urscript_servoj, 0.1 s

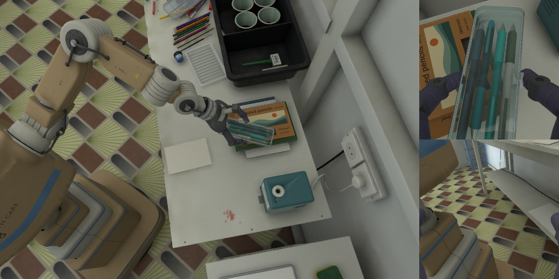R joints 65 32 -52 78 -83 48 122, 341 -79 42, -45 87 -19, 89 41 -21, 126, tips 0 -74 146, 0 74 147. L joints -15 135 -2 94 -33 4 -120, 504 604 124, 60 31 -74, 46 -89 0, 55, tips 0 38 146, 0 -33 146. Torso joints 373. Camera 658 298 917, -26 26 -93, 82 57 -7
servoj([1.1264, 0.5613, -0.9151, 1.3641, -1.4571, 0.8417, 2.1281]) # right
rq_move(0) # right
set_thumb([0.000, -0.074, 0.146]) # right
set_index([0.000, 0.074, 0.147]) # right
servoj([-0.2574, 2.3487, -0.0409, 1.6456, -0.5818, 0.0718, -2.0895]) # left
rq_move(144) # left
set_thumb([0.000, 0.038, 0.146]) # left
set_index([0.000, -0.033, 0.146]) # left
set_torso([0.373])

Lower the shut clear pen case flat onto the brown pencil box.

servoj([1.1260, 0.5608, -0.9176, 1.3614, -1.4572, 0.8427, 2.1246]) # right
servoj([-0.3775, 2.3642, 0.0358, 1.5615, -0.6719, 0.0268, -1.9597]) # left
rq_move(174) # left
set_thumb([0.000, 0.030, 0.145]) # left
set_index([0.000, -0.020, 0.144]) # left
set_torso([0.374])
